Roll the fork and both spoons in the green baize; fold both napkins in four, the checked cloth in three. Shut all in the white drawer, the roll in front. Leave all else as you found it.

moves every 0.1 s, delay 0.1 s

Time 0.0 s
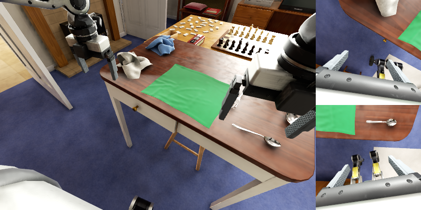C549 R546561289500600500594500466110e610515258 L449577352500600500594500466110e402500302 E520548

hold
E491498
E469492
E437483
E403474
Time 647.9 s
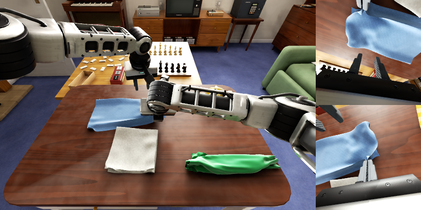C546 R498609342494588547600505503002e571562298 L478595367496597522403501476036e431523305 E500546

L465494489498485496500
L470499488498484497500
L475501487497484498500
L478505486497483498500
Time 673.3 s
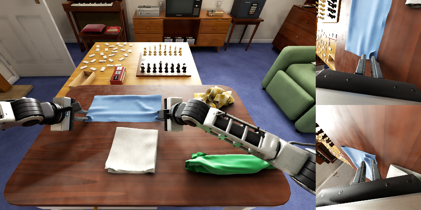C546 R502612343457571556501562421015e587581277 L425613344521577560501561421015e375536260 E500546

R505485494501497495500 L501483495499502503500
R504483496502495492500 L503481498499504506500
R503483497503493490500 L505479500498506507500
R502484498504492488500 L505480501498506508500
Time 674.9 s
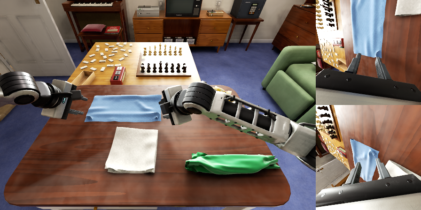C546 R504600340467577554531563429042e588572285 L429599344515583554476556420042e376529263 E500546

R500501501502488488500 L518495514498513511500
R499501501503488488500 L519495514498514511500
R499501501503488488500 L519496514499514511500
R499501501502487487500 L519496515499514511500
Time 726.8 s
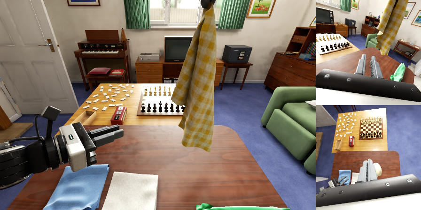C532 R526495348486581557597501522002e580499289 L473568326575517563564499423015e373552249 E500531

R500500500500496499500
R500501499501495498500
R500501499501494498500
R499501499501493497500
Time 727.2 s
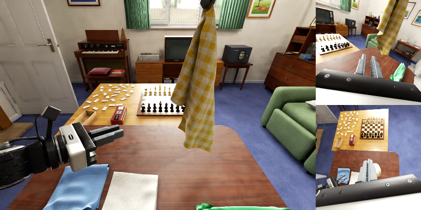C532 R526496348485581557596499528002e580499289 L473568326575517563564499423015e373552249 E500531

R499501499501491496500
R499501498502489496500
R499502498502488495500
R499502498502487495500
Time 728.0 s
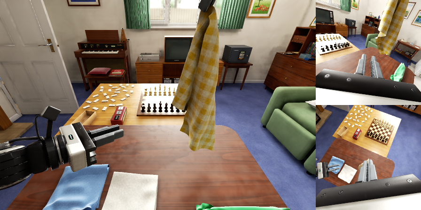C532 R525497347477581554579484559002e582502290 L473568326575517563564499423015e373552249 E500531

R499502498502485494500
R499502498502486494500
R498502497502486494500
R499502497502486494500
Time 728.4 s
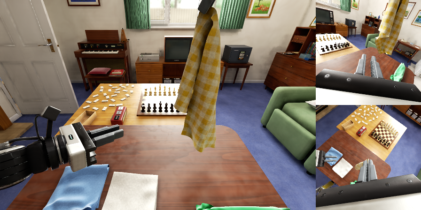C532 R524498345472582551562475574002e583503290 L473568326575517563564499423015e373552249 E500531

R499502497502486494500e502500499
R499502497502486495500
R499502498502486495500
R499503498502485494500
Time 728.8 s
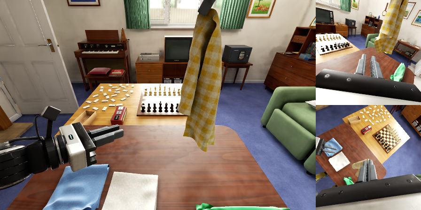C532 R524499344468583547540467585002e584504290 L473568326575517563564499423015e373552249 E500531

R499503497502485494500
R499502497502486494500
R499502497502486494500
R498502497502486494500
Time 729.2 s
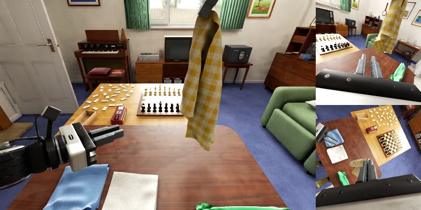C532 R523500343466584542517462591002e584505291 L473568326575517563564499423015e373552249 E500531

R499503497502486494500
R499503497502486494500
R499502498502485495500
R499502498502485495500e500498499
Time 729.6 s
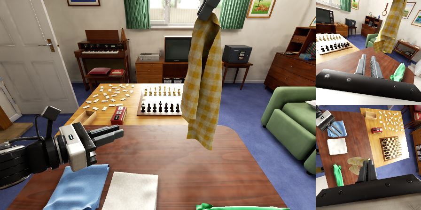C532 R523501342465586537494458591002e583506292 L473568326575517563564499423015e373552249 E500531

R500502497502486494500
R500501497502487494500e501493496
R499502497502488495500
R500502498502489496500
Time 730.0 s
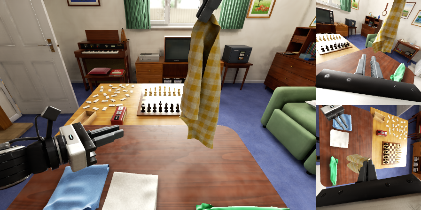C532 R523502341465588533475457587002e583504291 L473568326575517563564499423015e373552249 E500531

R500502498501490496500
R499501498501492497500
R499501498501493497500e500497498
R500501499501495497500
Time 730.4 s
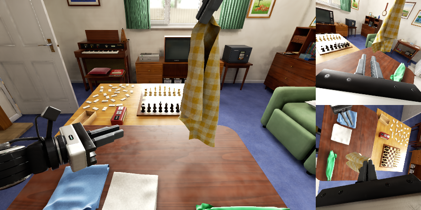C532 R522503340465589530461457581002e582504291 L474568326575517563564499423015e373552249 E500531

R501500500501497498500e501496497
R500500500500497499500
hold
hold
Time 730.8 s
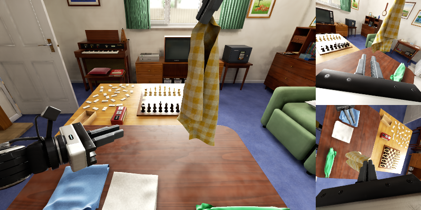C532 R522503340466590528455458579002e582502290 L474568326575517563564499423015e373552249 E500531

hold
hold
hold
hold
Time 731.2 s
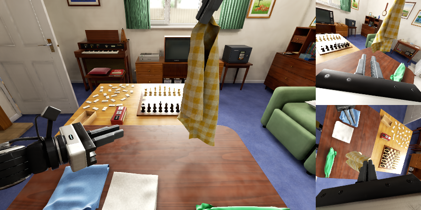C532 R522503340466590528455458579002e582502290 L474568326575517563564499423015e373552249 E500531

hold
hold
hold
hold
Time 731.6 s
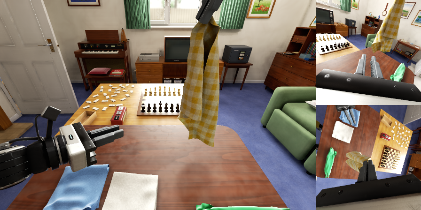C532 R522503340466590528455458579002e582502290 L473568326575517563564499423015e373552249 E500531

hold
hold
hold
hold
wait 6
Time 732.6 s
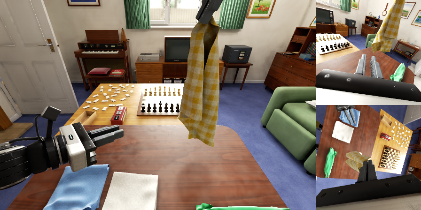C532 R522503340466590528455458579002e582502290 L473568326575517563564499423015e373552249 E500531

hold
hold
hold
hold
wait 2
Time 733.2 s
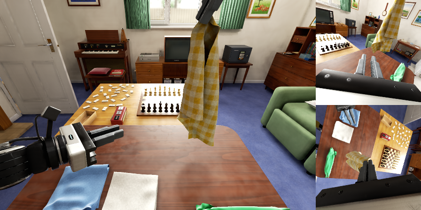C532 R522503340466590528455458579002e582502290 L473568326575517563564499423015e373552249 E500531

hold
hold
hold
hold
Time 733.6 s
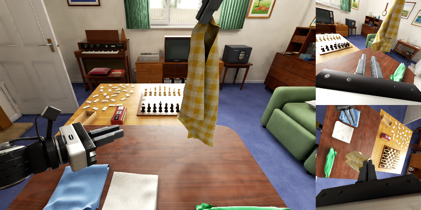C532 R522503340466590528455458579002e582502290 L473568326575517563564499423015e373552249 E500531

hold
hold
hold
hold
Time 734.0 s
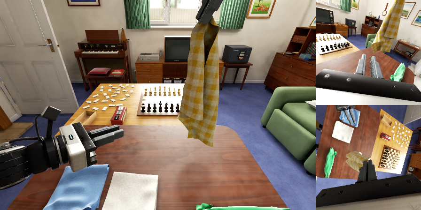C532 R522503340466590528455458579002e582502290 L473568326575517563564499423015e373552249 E500531

hold
hold
hold
hold
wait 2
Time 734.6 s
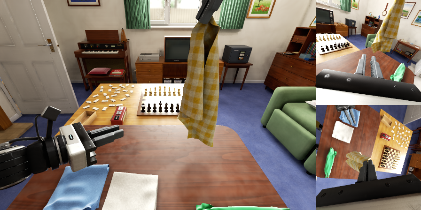C532 R522503340466590528455458579002e582502290 L473568326575517563564499423015e373552249 E500531

hold
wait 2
L501500501500501500509
R500500500501499500500 L502499502500502500500
R500500499501498499500 L504498503500504500500
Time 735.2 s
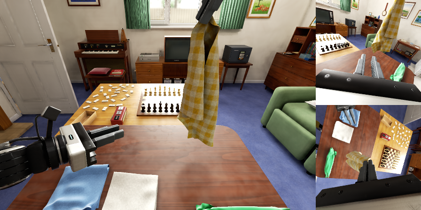C532 R522503340466590528455458579002e582502290 L474568326576517563564499423024e373551250 E500531

R500500499501497499500 L505497504500506500500
R499500499501496499500 L506496506500508499500
R499501500501495498500 L508495507500509499500
R499501499501494498500e499497499 L509494509501511499500
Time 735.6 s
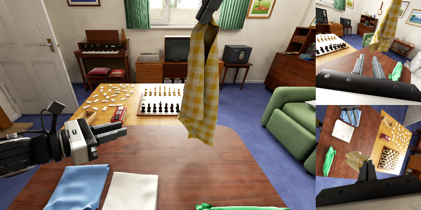C532 R522503339466589529452457576002e582503290 L476567328581517556557499418024e374546254 E500531

R499500499501493498500 L509494510501513499500e508475523
R499499499502493497500 L509494510500513500500e512480522
R498500499502492497500 L510494510500514500500e512483523
R499500498502492497500 L511493509500514499500e514486524
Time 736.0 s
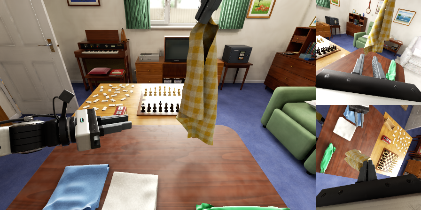C532 R522503339467590527441458569002e581501290 L480563332591515539539499408024e379535267 E500531

R499500499501493498500 L512494509500514499500e516487524
R499500499501493498500 L512494508501514499500e517490523
R499500499502493497500e499496498 L512494507501514499500e518494523
R499499498502493497500 L513494505500514499500
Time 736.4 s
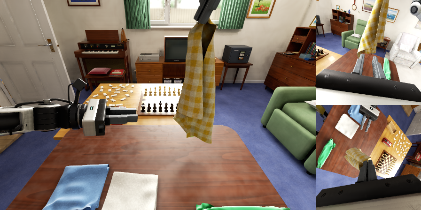C532 R521502339467591525434459562002e580501290 L485561335597514521521499402024e384530274 E500531

R499500498502493498500e501494497 L514496503500514498500
R499501500501494498500 L515496503500514498500
R499499499501494498500 L515496503500514498500
R498500498502494498500 L514496502500513499500
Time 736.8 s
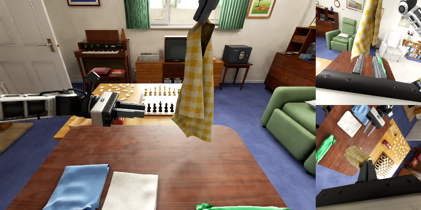C532 R521503338468592524426460553002e580499289 L491558337599511497497499400024e396530286 E500531

R499500499502494498500 L514497501500513499500
R499500499501494498500 L513497501500512499500
R499500499501495498500 L511498501500510499500
R499500499501496498500 L508498501500508499500
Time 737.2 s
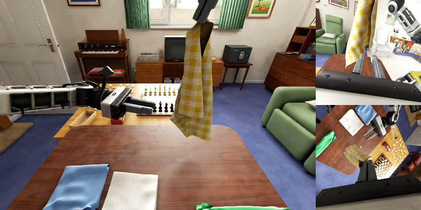C532 R520503337468592523420461546002e579499290 L497557338597510478478499402024e406531294 E500531

R499500499501497499500 L506498501500506499500
L505499501500504499500
R500500500500499500500 L503499501500502499500
hold
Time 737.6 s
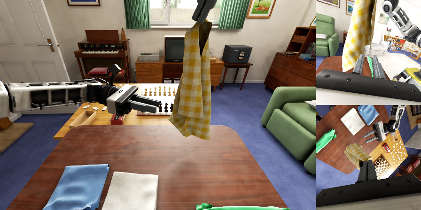C532 R520503337469592523418462542002e579499290 L499557338595509470470500404024e410532296 E500531

R500500500 L500500500500500500500
hold
hold
hold
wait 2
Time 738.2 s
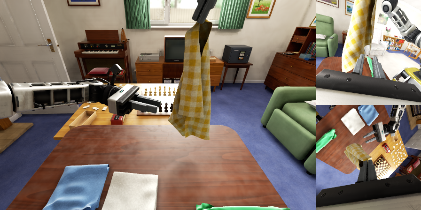C532 R520503337469592523418462542002e579499290 L500557338595508470470500405024e410532296 E500531

hold
hold
hold
hold
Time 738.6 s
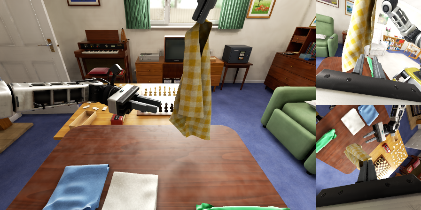C532 R520503337469592523418462542002e579499290 L500557338595508470470500405024e410532296 E500531

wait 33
L502499499500501500493
L505499497500503499500
L510499495500504499500
L513499493499505499500
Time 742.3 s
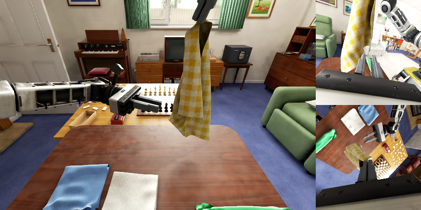C532 R520503337469592523418462542002e579499290 L502556337594507466466500406017e412533297 E500531

L515498493499506498500
L515499493499506498500
L513500493500504499500
L511500494500502500500
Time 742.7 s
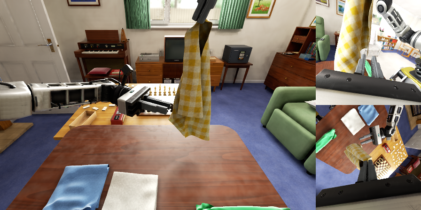C532 R520503337469592523418462542002e579499290 L507556334591505459459500409017e417534299 E500531

L511499494500501500500
L511499495
L510500496
L509500496
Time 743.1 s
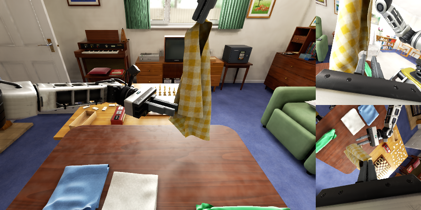C532 R520503337469592523418462542002e579499290 L512556332591505458458500409017e419534300 E500531

L509500495e505496502
L509500496
L507500497500500500500
L504499498
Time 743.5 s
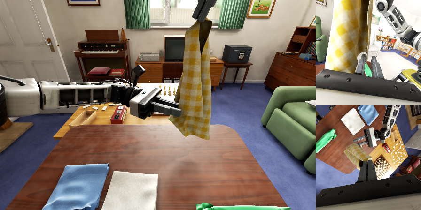C532 R520502337469592523418462542002e579499290 L516555330591505458458500409017e421532301 E500531

L502500499
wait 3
L500500500
L501499500
L502499499
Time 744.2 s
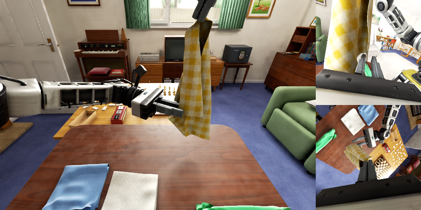C532 R520502337469592523418462542002e579499290 L517555330591505458458500409017e422532301 E500531

hold
hold
hold
L500500500500500500497
hold
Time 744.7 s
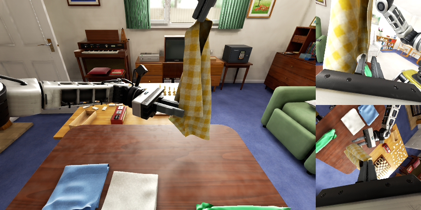C532 R520502337469592523418462542002e579499290 L517555330591505458458500409017e422532301 E500531

L500500500500500500497
hold
L500500500500500500497
hold
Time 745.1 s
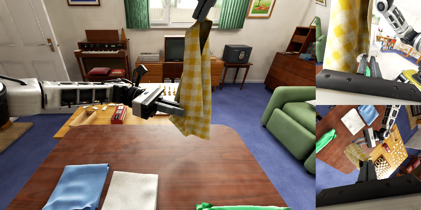C532 R520502337469592523418462542002e579499290 L517555330591505458458500409005e422532301 E500531

L500500500500500500497
hold
hold
hold
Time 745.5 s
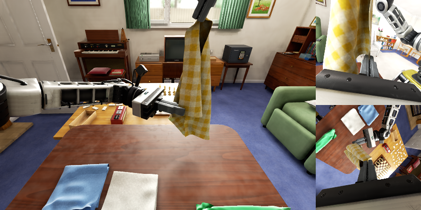C532 R520502337469592523418462542002e579499290 L517555330591505458458500409002e422532301 E500531

hold
L500500500500500500506
hold
hold
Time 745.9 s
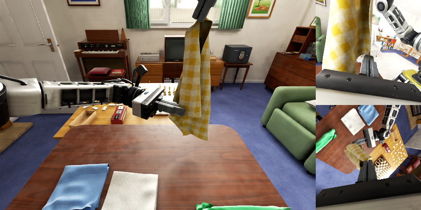C532 R520502337469592523418462542002e579499290 L517555330591505458458500409002e422532301 E500531

hold
hold
hold
R501500500 L499499500500500501500
R502500500500501500500 L498498501501499502500
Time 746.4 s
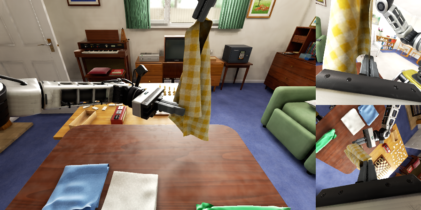C532 R520502337469592523418462542002e579499290 L517555330591505458458500409002e421532301 E500531

R503500500499502501500 L497498501502498503500
R505500501498503502500 L495497501502498505500
R506500501498505502500 L494496502503497507500
R508500501498506503500 L492495503504496508500
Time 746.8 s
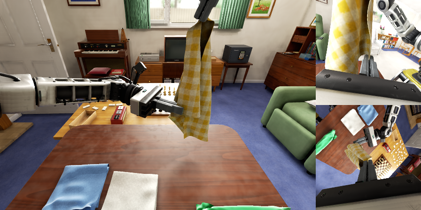C532 R521502337468592522419461545002e580499289 L516554330591510460460500408002e420529300 E500531

R509500501498507504500 L490494503504495510500
R510500501497508504500e511501497 L489493503505495511500
R511500501497508504500 L489492504506495512500
R512500502497508504500 L489492504506494512500
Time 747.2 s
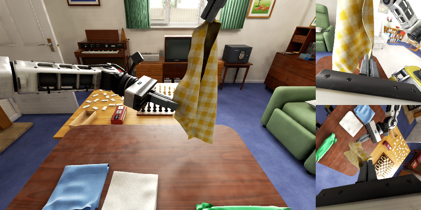C532 R526503338465591523428459556002e585501288 L511551332591528469467501405002e415517296 E500531

R513502502497508505500 L490492504506494513500
R513502503497508505500 L491492505506494513500
R514504503496508504500 L493491505505494513500
R514505503496509504500 L494491506505494512500
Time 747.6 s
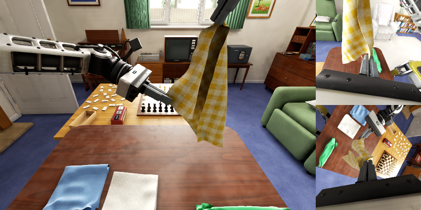C532 R530503339462590523437457565002e588503287 L508548333587545479475504403002e413508292 E500531

R515505503497509504500 L495491506506495512500
R516505503497508505500 L496491506506495512500
R516506504497508505500 L497490507506494513500e511477490
R515508505497508504500 L498490508506494513500e510481491
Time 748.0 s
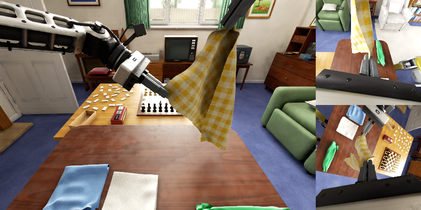C532 R537506340459588523449457574002e593506286 L505544336579561490482508402002e417497287 E500531

R515508505497508504500 L499490507506494512500e511484492
R515510505496508504500 L499490507506494512500e512485493
R514511505496509505500 L499490508506494512500e514486494
R514511505497509505500 L500489509505494512500e516487494
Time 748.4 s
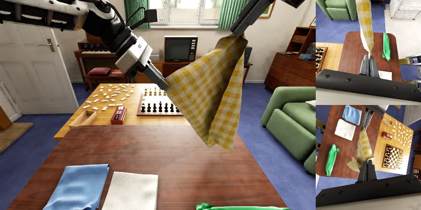C532 R544510342456587524463458583002e599511284 L504540340564577505489515402002e423488283 E500531

R513513506497508504500 L501489508505494512500e520486493
R513514506497508504500 L502489508506494513500e521487494
R513515506497509504500 L502489509506494513500e522489495
R513515507497508505500 L503488509506494512500e524490495
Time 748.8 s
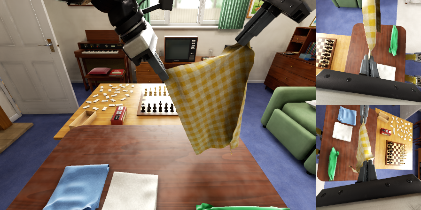C532 R550516345453585526477460589002e604515282 L505535343548586516495521402002e432483280 E500531

R512515507497508505500 L502489509506494512500e523492496
R511515507497508504500 L502489509506494512500e522495498
R510513505497507503500 L502490508505495510500
R509511505497506503500 L502491506504496509500
